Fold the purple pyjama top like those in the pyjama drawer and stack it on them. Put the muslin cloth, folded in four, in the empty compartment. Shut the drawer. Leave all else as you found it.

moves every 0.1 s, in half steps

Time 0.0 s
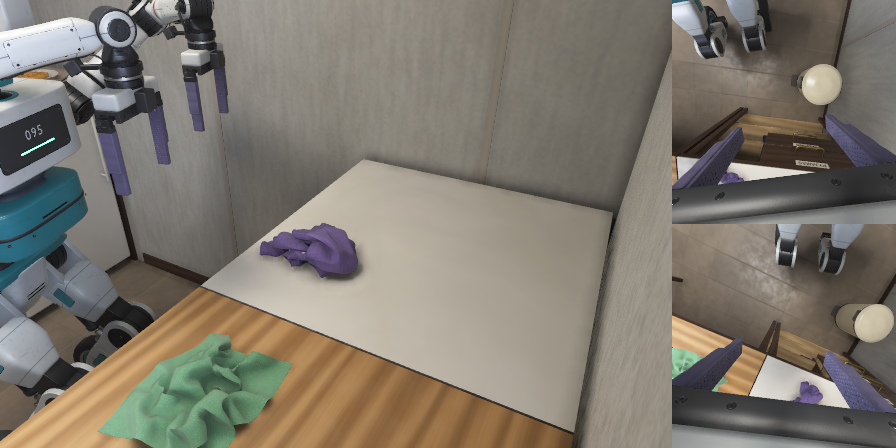C530 R411601467500600500522500598128e351546424 L424603553500600500522500598128e376549609

L500500500500500500497
L504506501496498499500
L510518501492494497491
L518532504487488494500
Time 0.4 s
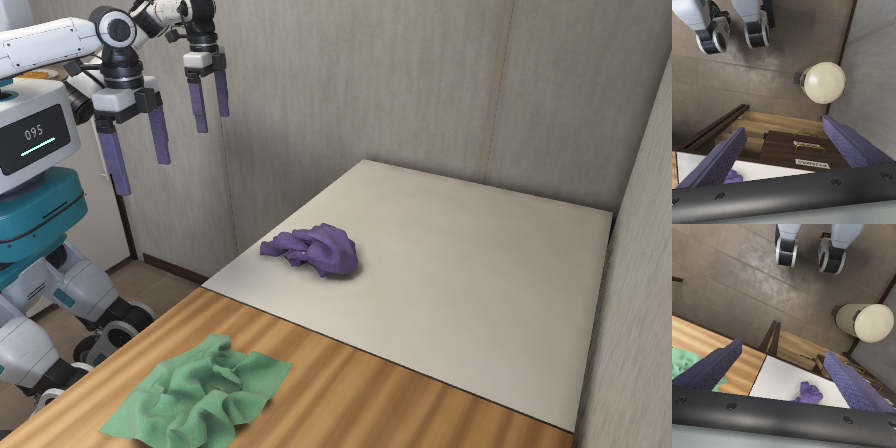C530 R411601467500600500522500598128e351546424 L425605553502600496519503598119e376550611

L526544505479482491493
L530550504475480489500
L531552506475480489494
L531550506477480489500
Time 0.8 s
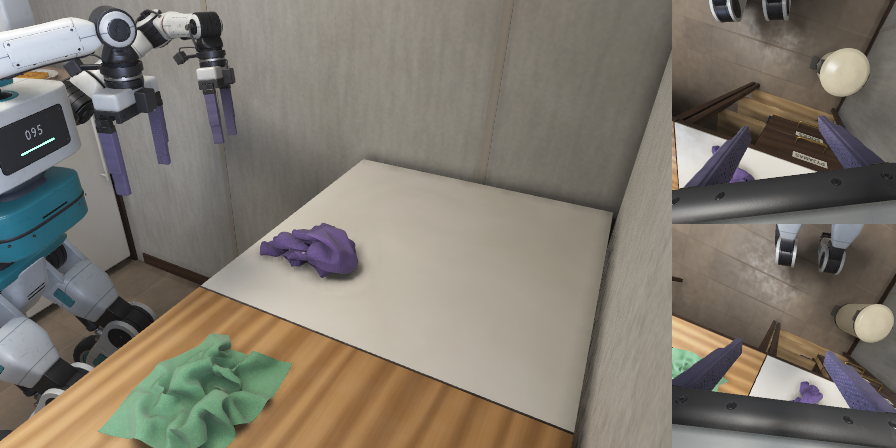C530 R411601467500600500522500598128e351546424 L431616554511597480505520598106e374559622

L531552506477480489494
L532550504475478489500
L531548506475478489493
L531548508477480489500
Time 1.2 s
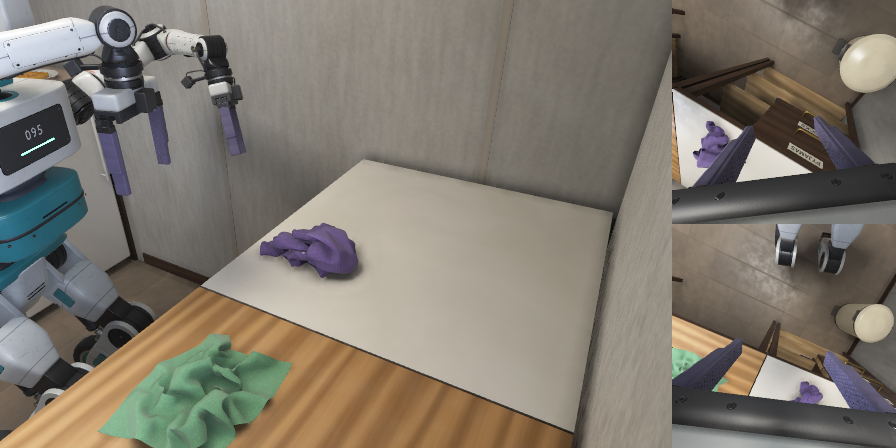C530 R411601467500600500522500598128e351546424 L438627556524591465492537592093e370570631

L531550506477480489494e481566538
L533548506475480489500
L533548510475480489494
L531548508475480489500
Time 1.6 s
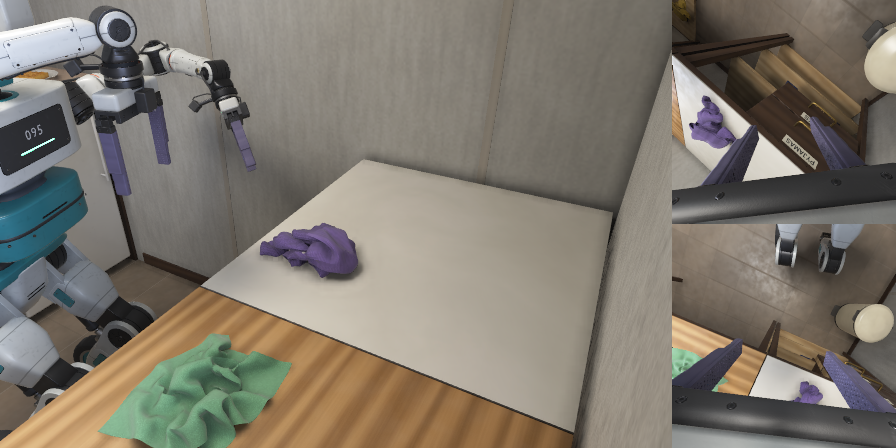C530 R411601467500600500522500598128e351546424 L445638557537581454483554582081e366583638

L531548508477480489494
L533548510477480489500
L533546510475478489493
L533548510475478489500
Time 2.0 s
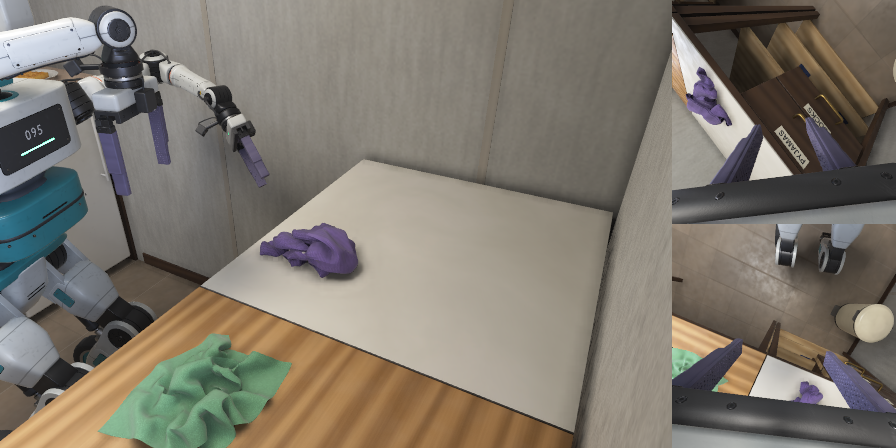C530 R411601467500600500522500598128e351546424 L453648559551568447476570567068e361590641

L533546510477480489494e493528507
L533546512477480489500e498528504
L532546514475478489494e504522501
Re502500500 L529538512479482491500e506518497
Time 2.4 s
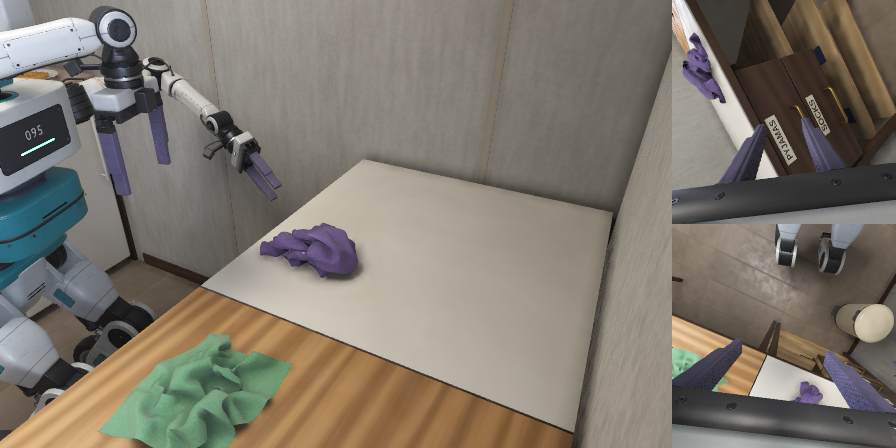C530 R411601467500600500522500598128e351546424 L459659562564555445472582550056e360596642

L519526507485488494500e508516497
Re500504498 L513520506491490495500e502522498
L512516504491492495500
L513518506491492495493
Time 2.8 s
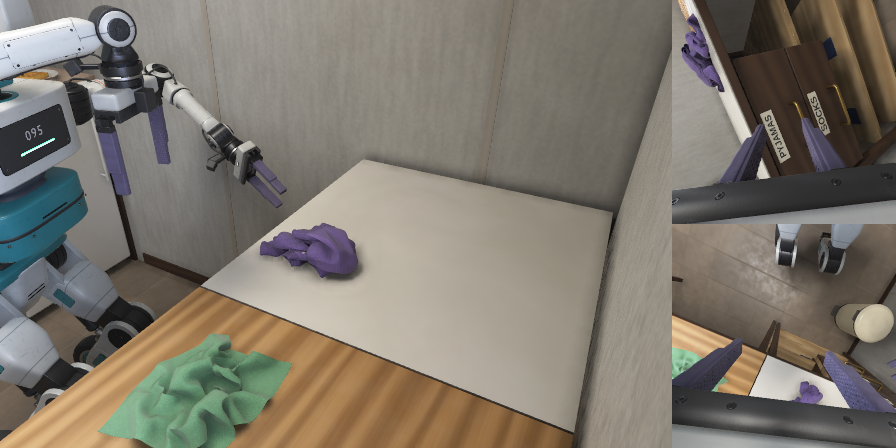C530 R411601467500600500522500598128e351546424 L463663563569547445473587541049e361600642

L513518506491492495500
L511518505492492497500
L512516504492492497500
L514516504491492495500
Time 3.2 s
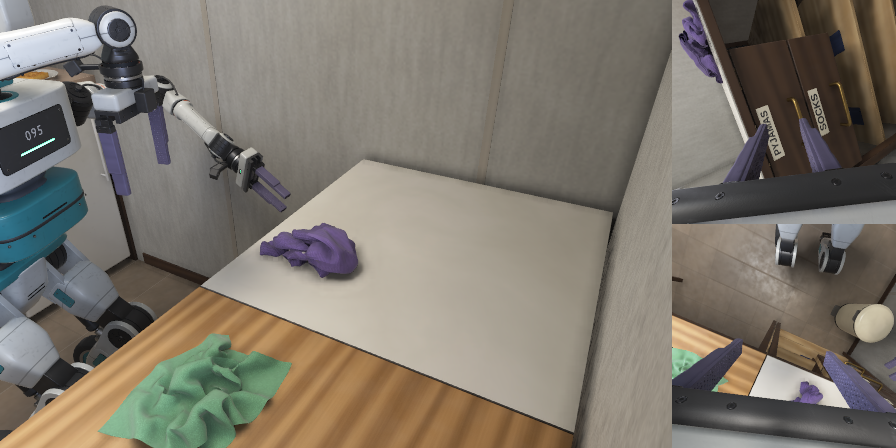C530 R411601467500600500522500598128e351546424 L465667563574542447473590534049e360609641

L511518505491492495500
L513518506490492497494
L519524508487488494500
L523530511483486492500
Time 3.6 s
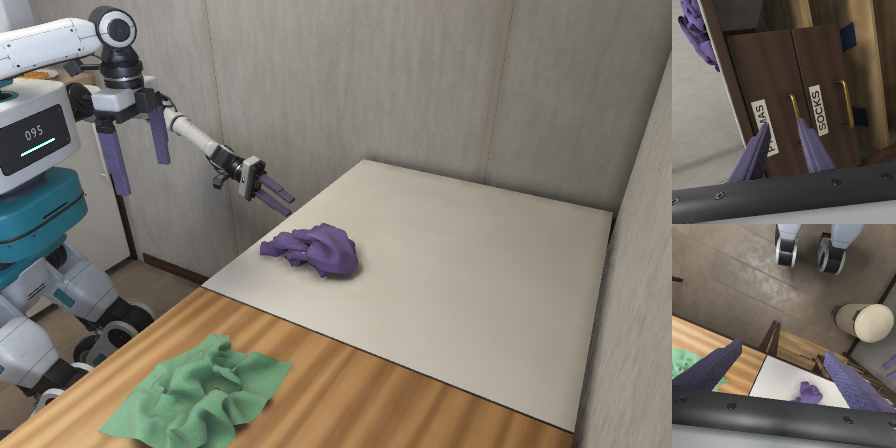C530 R411601467500600500522500598128e351546424 L468672564579534449475594523043e357622639

L520536517485484492497
L519528512487486492500
L513520508491490495500
L507508505
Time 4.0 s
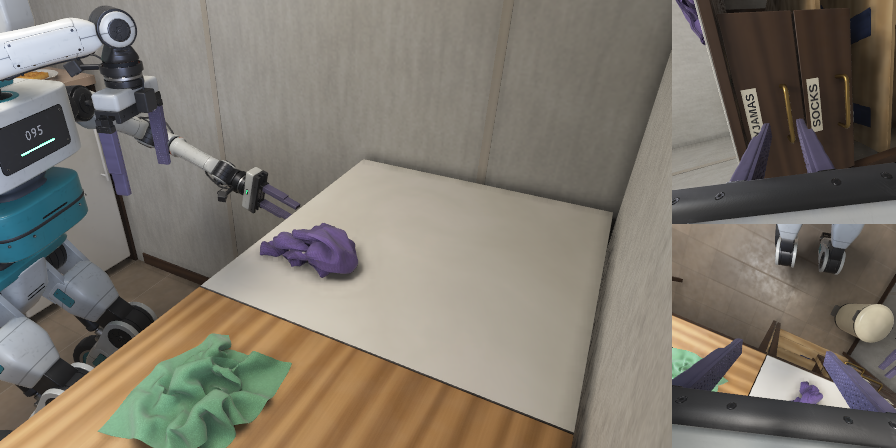C530 R411601467500600500522500598128e351546424 L472677567584526453477597513040e351639633

L502502500498498500500
hold
hold
L500498500
L502500500
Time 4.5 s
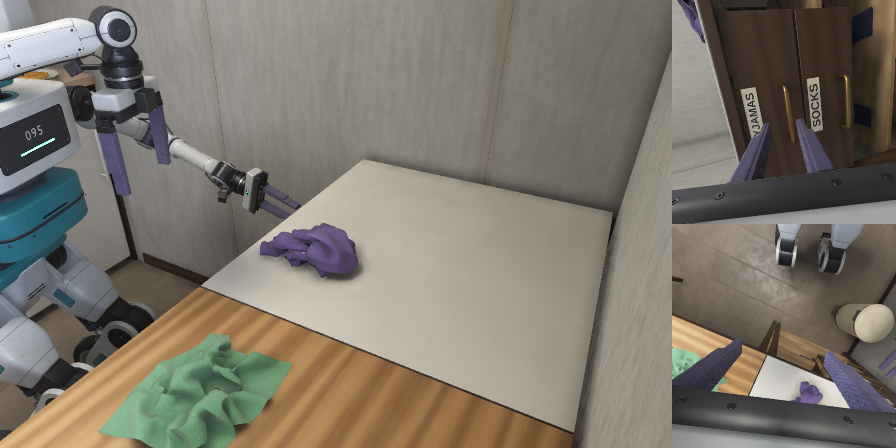C530 R411601467500600500522500598128e351546424 L472677567585526453477597512040e350640632

L511504493
L524510487
L539516479
L550520474500500500497
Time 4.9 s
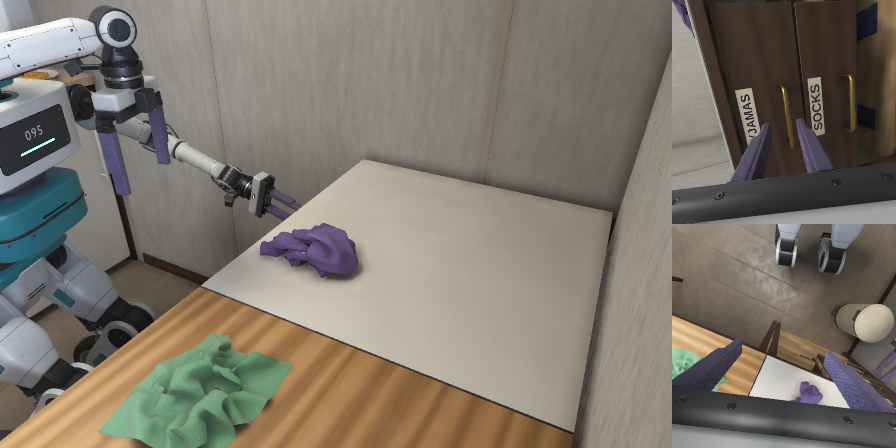C530 R411601467500600500522500598128e351546424 L478680563584526453477597512040e355642629

L554524471
L554524471
L545518476
L532514484
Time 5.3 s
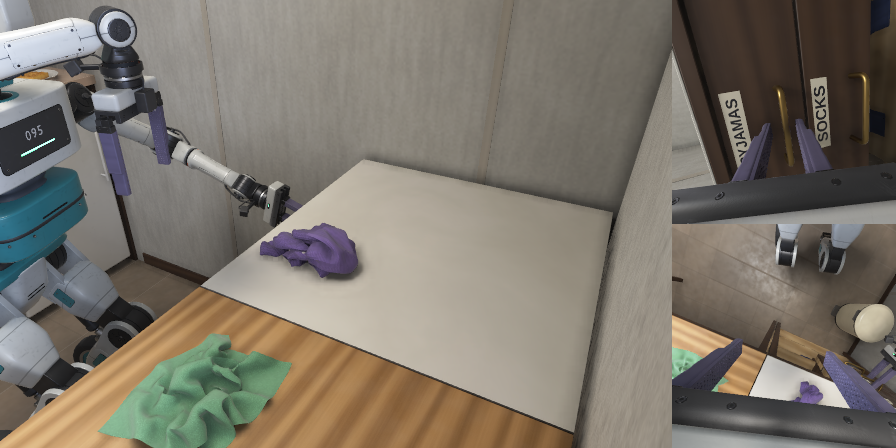C530 R411601467500600500522500598128e351546424 L489684558585526453478597512037e366644620

L517508492e520494488
Le508492497
hold
hold
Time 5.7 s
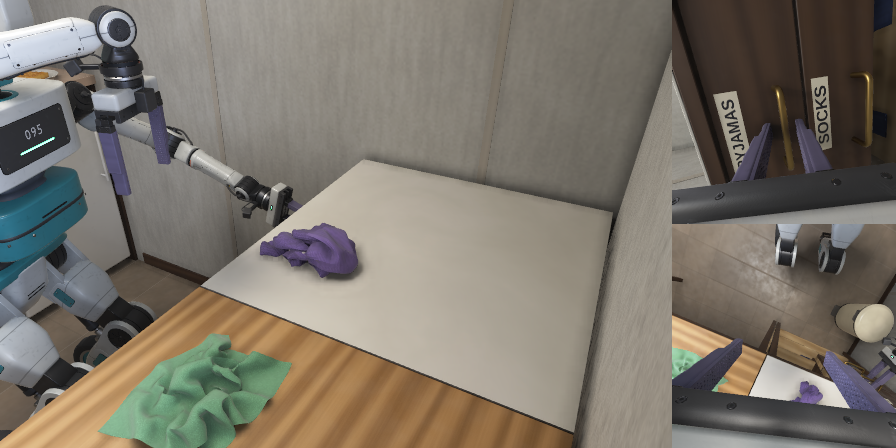C530 R411601467500600500522500598128e351546424 L490685557585526453477597512037e369643619

L498502500500500500463
L500500498
hold
L500500500
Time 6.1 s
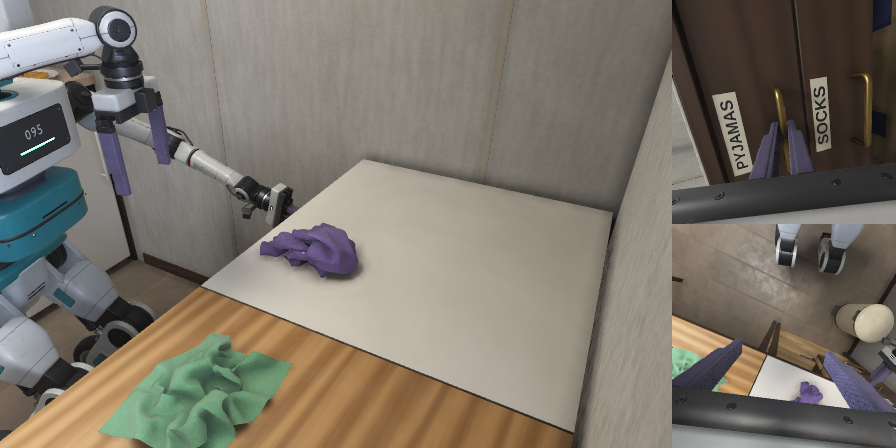C530 R411601467500600500522500598128e351546424 L490686557584526453477597513009e369643618

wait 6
L500492500
hold
hold
L491492505
L480492512
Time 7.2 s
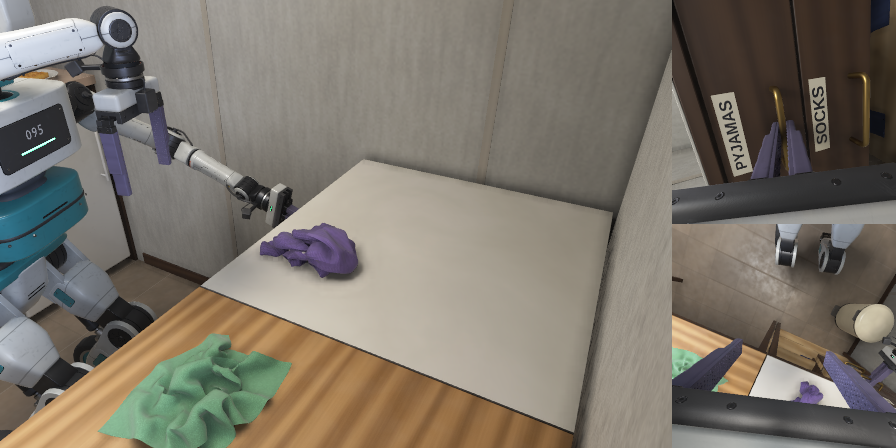C530 R411601467500600500522500598128e351546424 L490686557584526453477596513010e368643619

L465492520
L455492524
L452490526
L452490526
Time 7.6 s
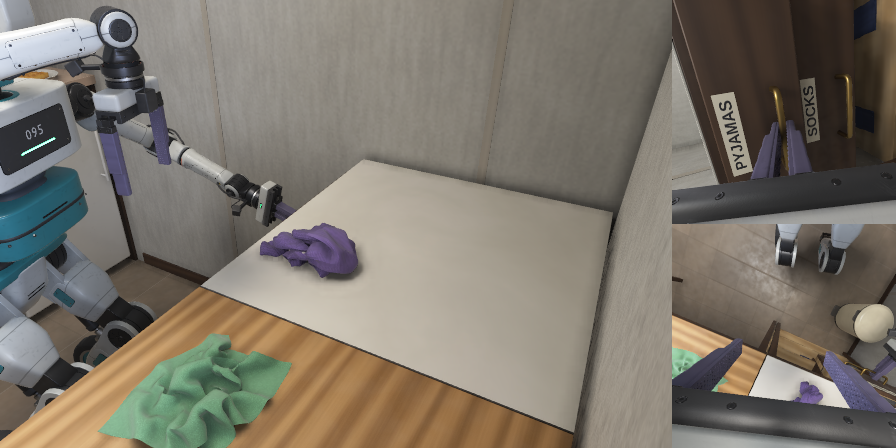C530 R411601467500600500522500598128e351546424 L481686562584526453477596513010e360644624

L452490526
L454490526
L455490524
L455490524
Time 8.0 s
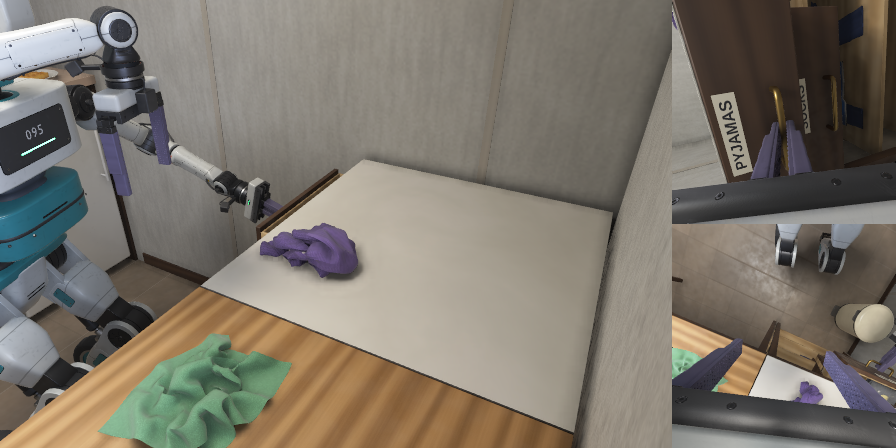C530 R411601467500600500522500598128e351546424 L471686568584527454477596513010e351644629

L454490526
L454490526
L454490526
L454490526
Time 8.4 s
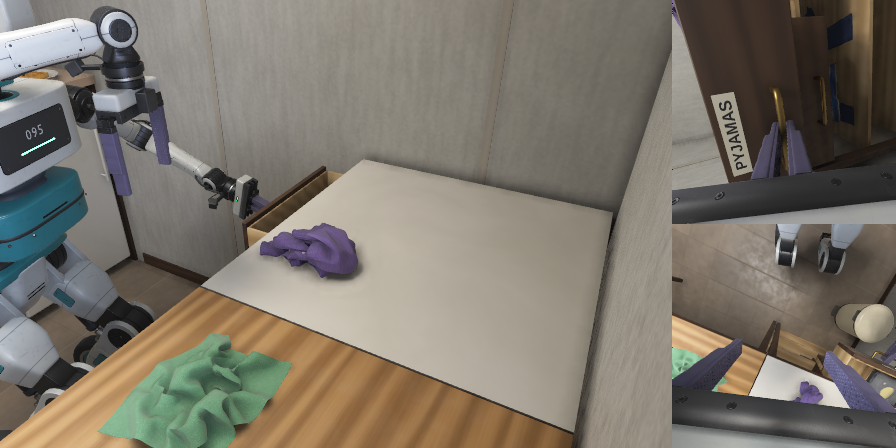C530 R411601467500600500522500598128e351546424 L462686573584527454477596513010e341642633

L455490524
L457490525
L454490526
L454490526e467468524
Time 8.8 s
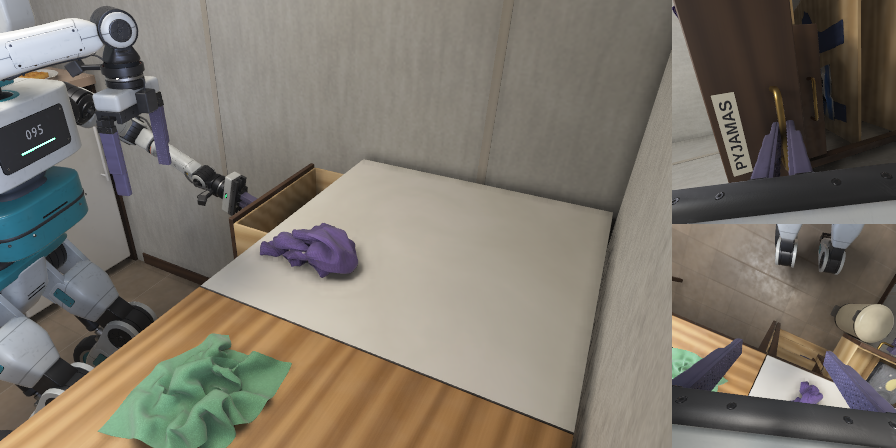C530 R411601467500600500522500598128e351546424 L452686578584527453477596513010e333638637

L456490527e469466522
L457490525
L456490527
L457490525
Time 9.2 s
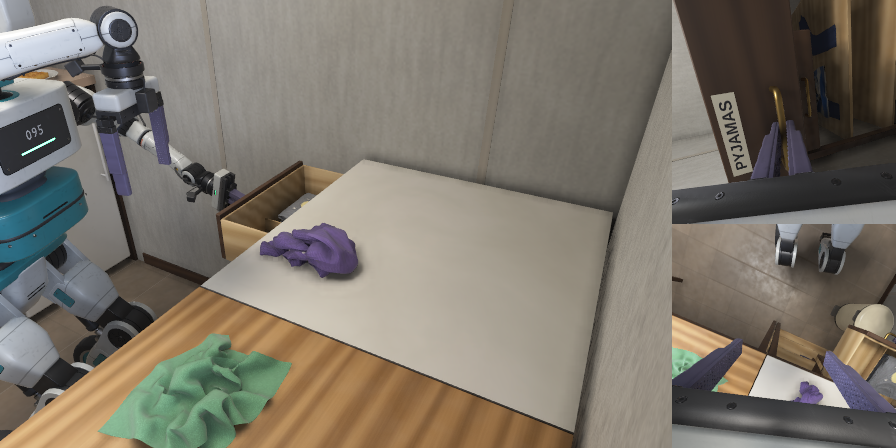C530 R411601467500600500522500598128e351546424 L443686583584527453477596513010e326632641

L465490522
L474490515
L487490508
hold
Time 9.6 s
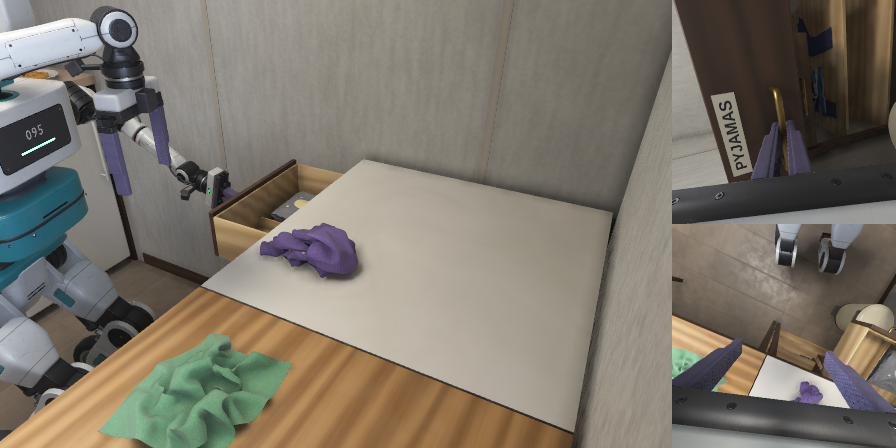C530 R411601467500600500522500598128e351546424 L438686586584527453477596513010e322629643

hold
L493490505498500498500
L487490508
L480490514
L476490515
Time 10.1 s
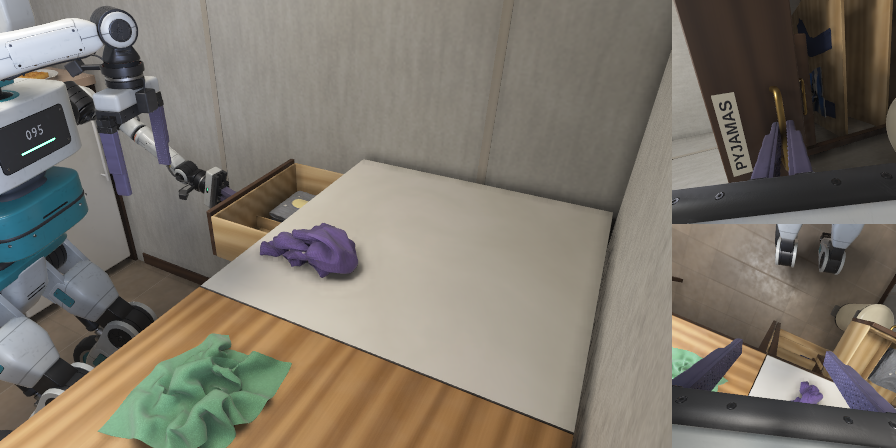C530 R411601467500600500522500598128e351546424 L436686587584526453477596513010e321627643

L476490517
L476490515
L476490517
L476488517
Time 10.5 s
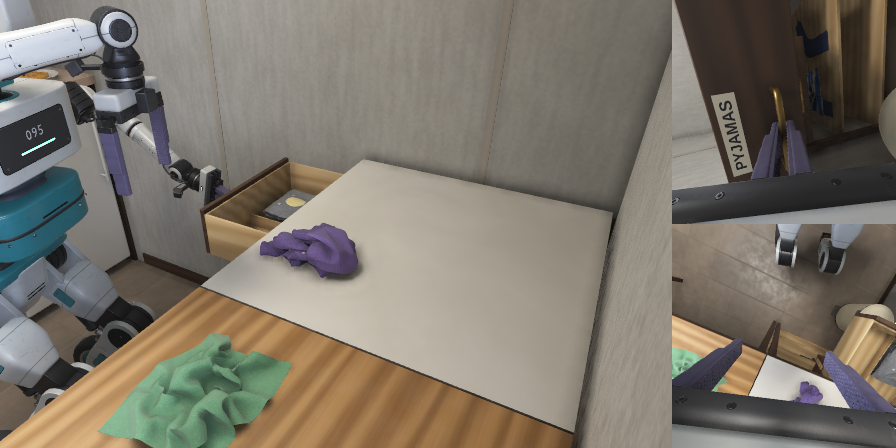C530 R411601467500600500522500598128e351546424 L431686590584526453477596513010e317623644

L476488517
L476488517
L476488517
L476488517
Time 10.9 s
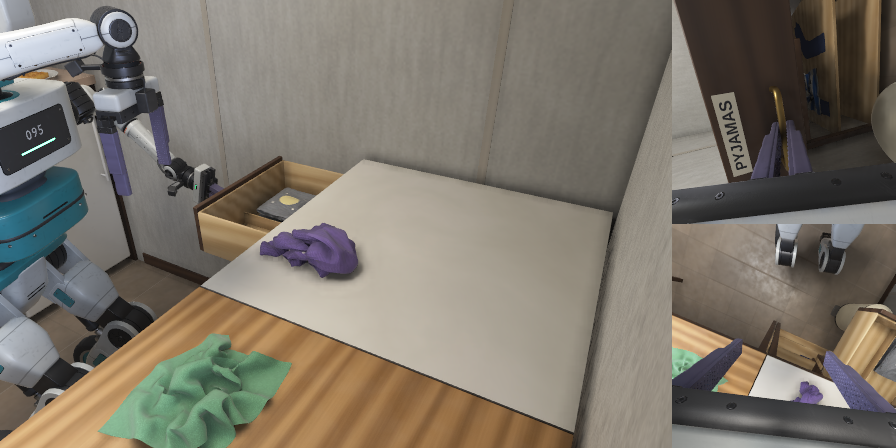C530 R411601467500600500522500598128e351546424 L426686593584527453477596513010e314620645

L480488516497500496500
L484488512
L484490512498498498500
hold
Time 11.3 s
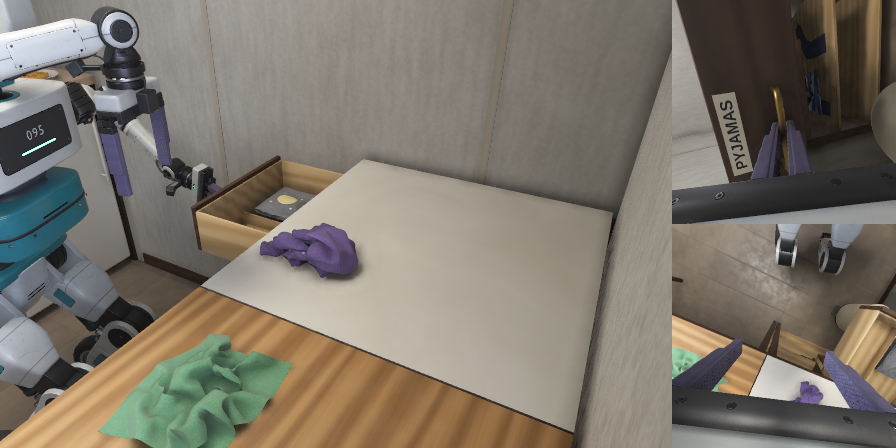C530 R412601467500600500522500597128e351546424 L424686593584525452478597512010e314619645

L484490514
L484490512
L484490512498498498525
hold
hold
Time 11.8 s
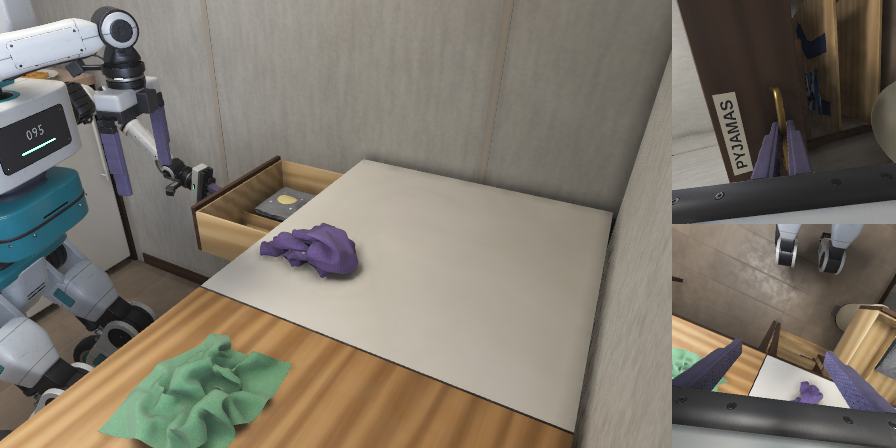C530 R412601467500600500522500598128e351546424 L424685594584525452478597512010e314619645

hold
hold
hold
R500500498 L502504500
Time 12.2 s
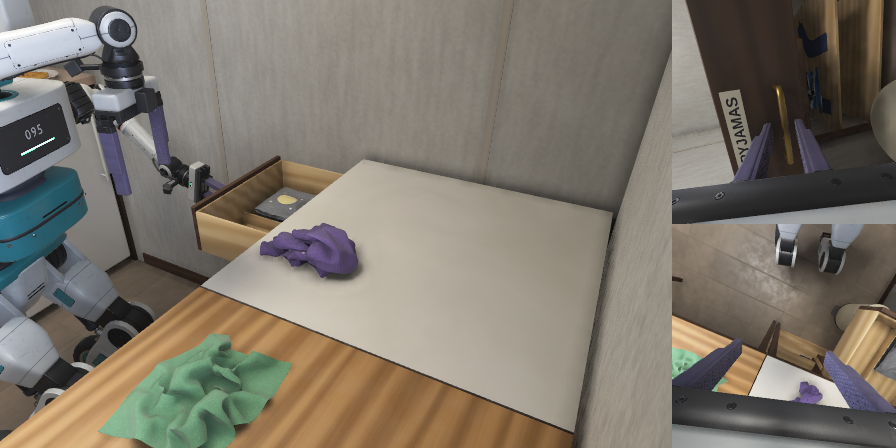C530 R411601467500600500522500598128e351546424 L422684595585524453479597512035e312618645

hold
hold
R500500502
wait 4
L500502500
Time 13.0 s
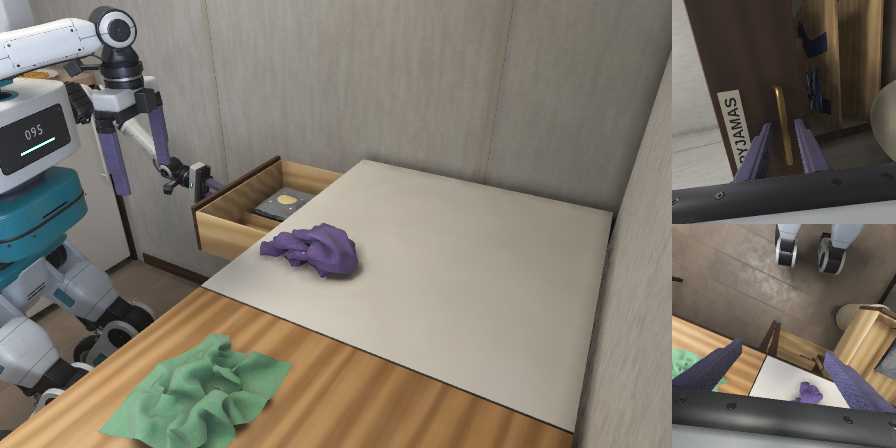C530 R411601467500600500522500598128e351546424 L422684595585524453479597512035e312618645

hold
hold
hold
L489498505
L481494510498500498500
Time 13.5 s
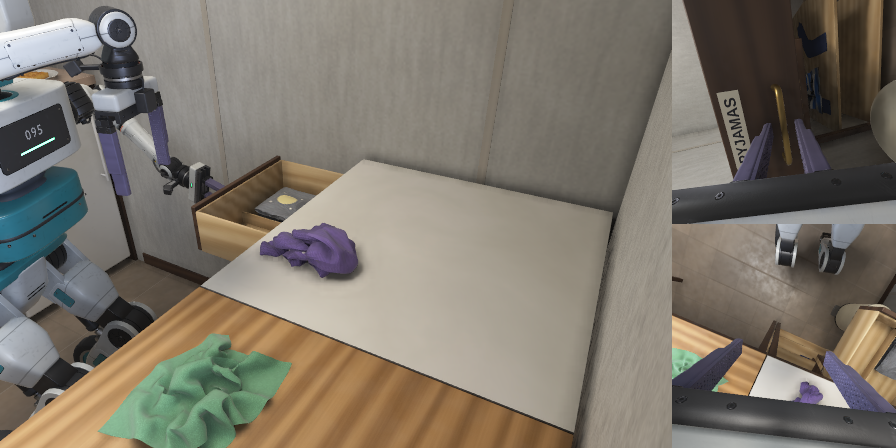C530 R411601467500600500522500598128e351546424 L422685595585524453479597512035e312617645

L476492511497500496500e472498494
L478492511499500496500e461510487
L485496508e473512489
hold
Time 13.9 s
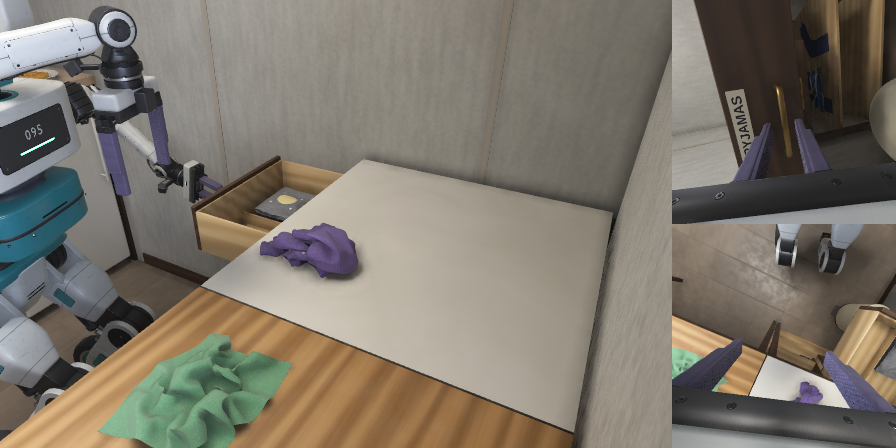C530 R411601467500600500522500598128e351546424 L417683598585522453481598511035e305618643

hold
hold
R500498500
R500492500e498490502 L500492500e502492500
R500478500e498476502 L500478500e502480500
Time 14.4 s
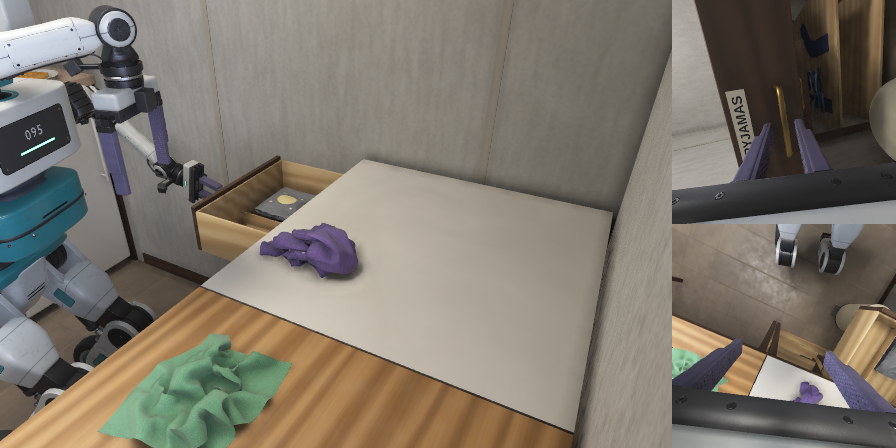C530 R411600467500600500522500598128e351546424 L417683598585522453481598511035e305618643

R500464500e500464502 L500464500e502466500
R500454500e500458502 L500454500e500458500
R500448500e499456504 L500448500e492458497
R500452500e500456502 L500454500e496458499
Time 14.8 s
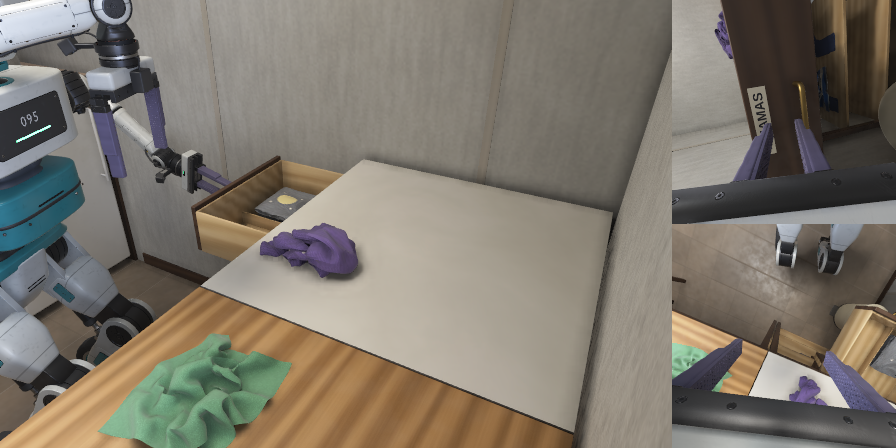C530 R411591467500600500522500598128e351537424 L417673598585522453481598511035e305609643

R500456500e500458500 L500458500e500458500
R500460500e500460500 L500460500e502458500
R500458500e500458500 L500458500e500460500
R500458500e500458500 L500458500e500460500
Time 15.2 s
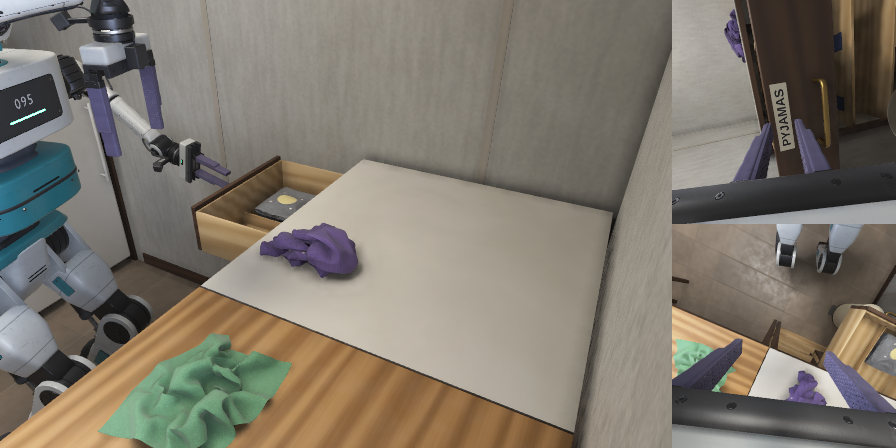C530 R411581467500600500522500598128e351528424 L417664598585522453481598511035e305600643

R500458500e500458500 L500456500e500460500
R500460500e500458500 L500458500e504458501
R500464500e500460498 L500464500e508458503
R500474500e501464496 L500474500e508468501
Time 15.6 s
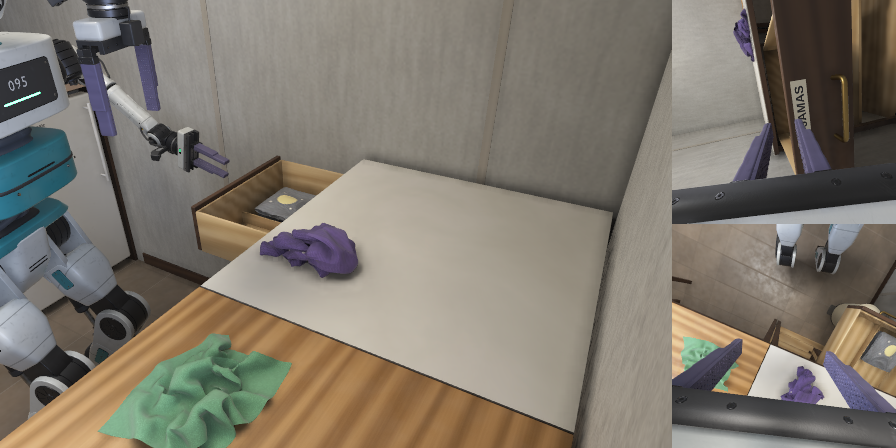C530 R411572467500600500522500598128e351518424 L417655597585522453481598511035e305590643

hold
hold
hold
hold
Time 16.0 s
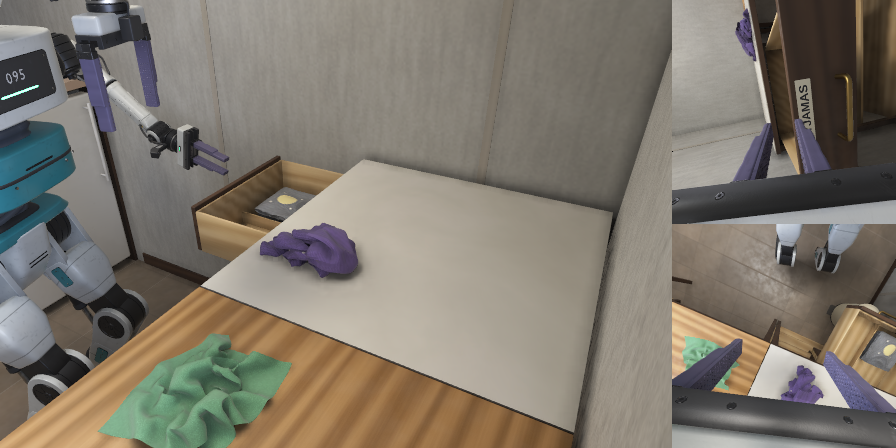C530 R411571467500600500522500598128e351516424 L417653598585522453481598511035e305588643

hold
L505482495497500496500
L511462489493500489500
L520442484492500485500
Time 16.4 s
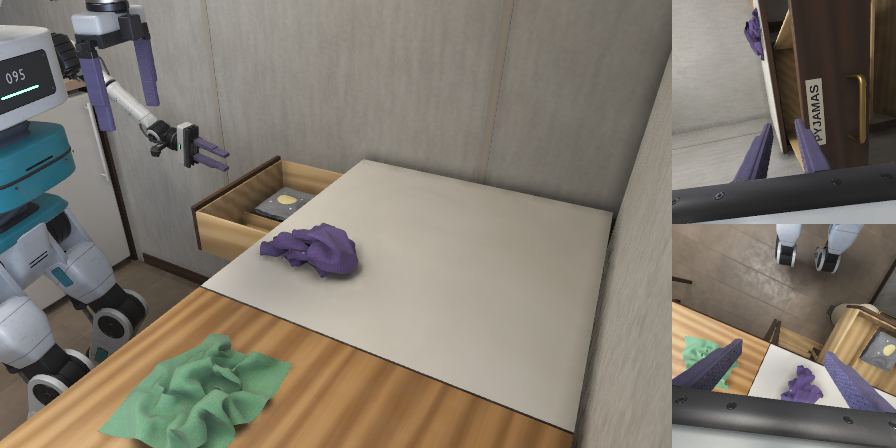C530 R411571467500600500522500598128e351516424 L419648596586516452486599507035e305589643

L527430479490500483500
L531426476488500480500
L534428474490500481500
L536434472495502491500
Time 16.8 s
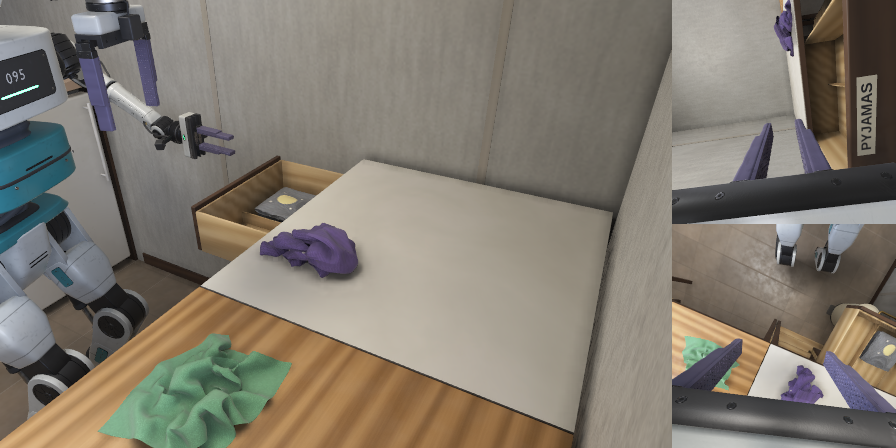C530 R411571467500600500522500598128e351516424 L426633591587501451499600500035e305592642

L538438473502504502500
L538442471503504506500
L540444469503502506500
L544446469505502507500
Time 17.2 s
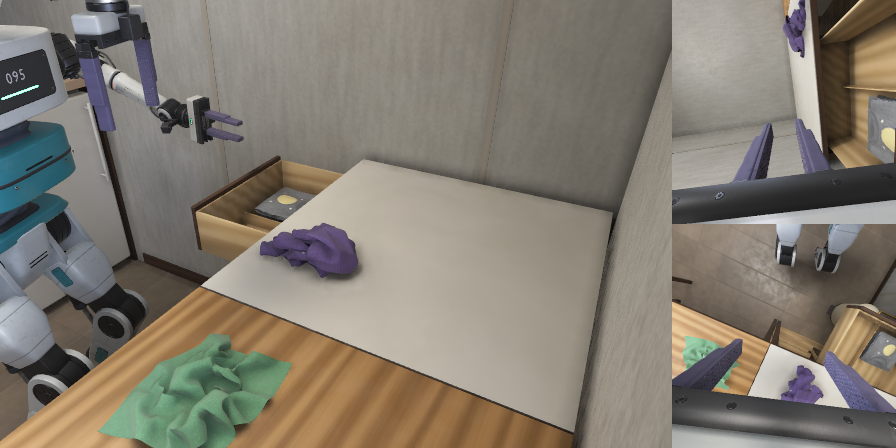C530 R411571467500600500522500598128e351516424 L435620584586506449495600503035e310590644

L546448468505504507500
L546450468503504506500
L546452468503502506500
L540460473503502504500
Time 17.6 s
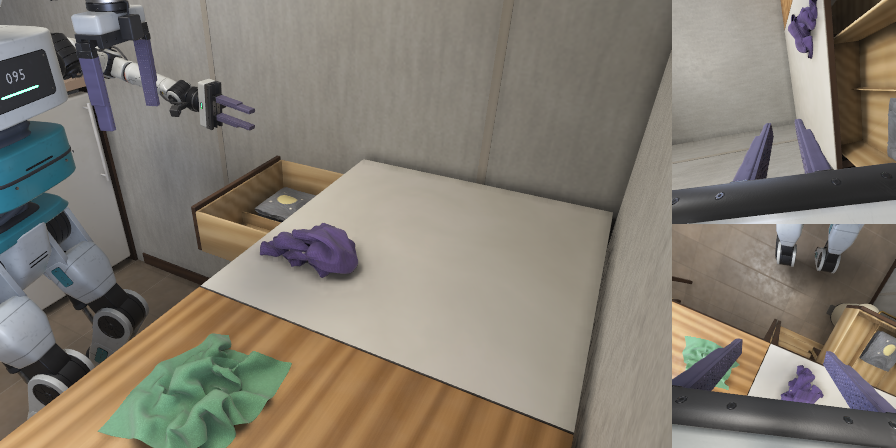C530 R411571467500600500522500598128e351516424 L445609577584512447490599506035e321587647

L529472480503502504500
L515488490502500502500
hold
L500500502
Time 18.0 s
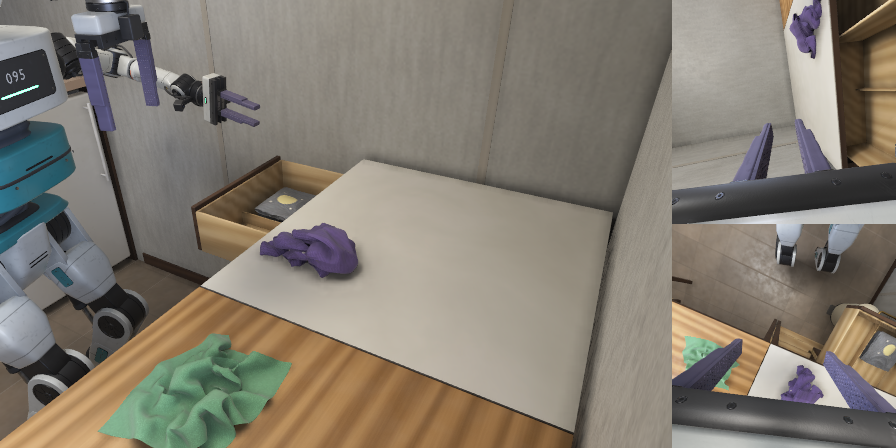C530 R411571467500600500522500598128e351516424 L448607575584514447488599507035e326587647

hold
hold
hold
L502502500496498503500
L506504501493496507500
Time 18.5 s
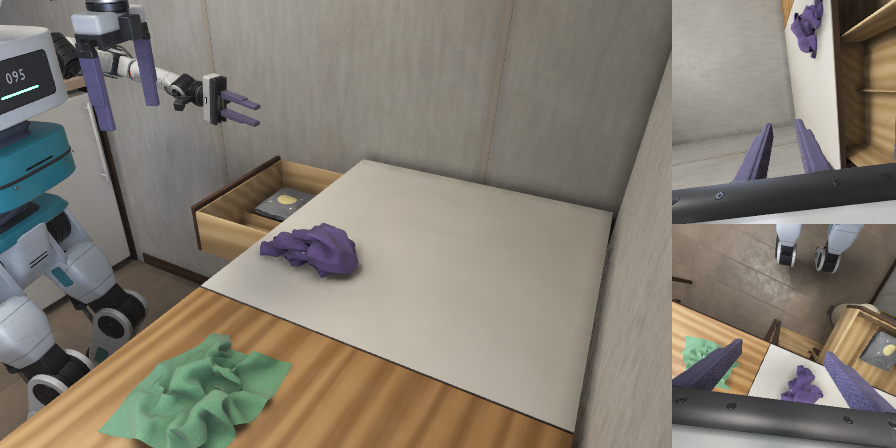C530 R411571467500600500522500598128e351516424 L448607575584514448487599505035e326587647

L508506501489496511500
L510508503486496514500
L512510504482494518500
L514510500479490522500e513512496
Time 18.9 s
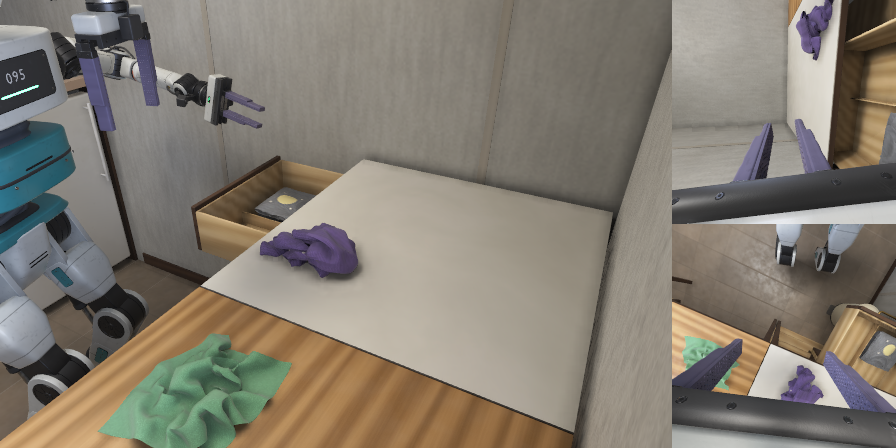C530 R411571467500600500522500598128e351516424 L451609576584518450475597493035e328588647

L514512500475490525500e513514496
L514514498472488527500e515514496
L516518498470488530500e519516494
L517518496468486532500e523514493
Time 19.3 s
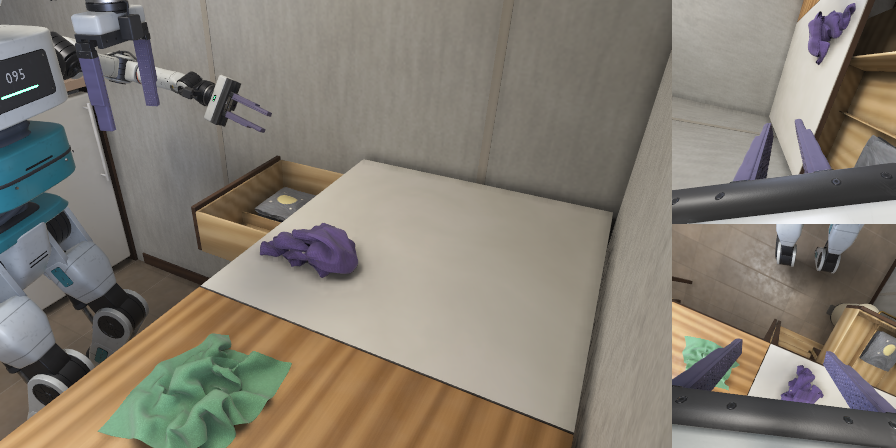C530 R411571467500600500522500598128e351516424 L454612575584525452457585469035e332592645

L515522492465486536500e525514493
L512522487463484540500e527514493
L510522485462484542500
L508522485462482544500
